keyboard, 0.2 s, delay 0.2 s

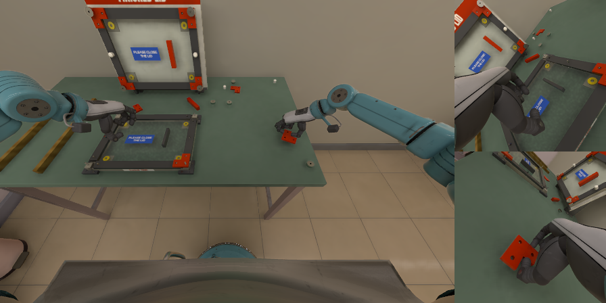R 245 475 417, 0 100 0, -92 0 40, 14, tips 17 26 107, 17 66 108, 6 44 63. L -321 362 332, 0 100 1, -31 1 -95, 22, tips 17 -22 106, 17 -73 108, 6 -44 74. Base. Head 0 55. Camera 501, 0 82 57, 100 0 0

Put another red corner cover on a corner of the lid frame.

R> r20 x14
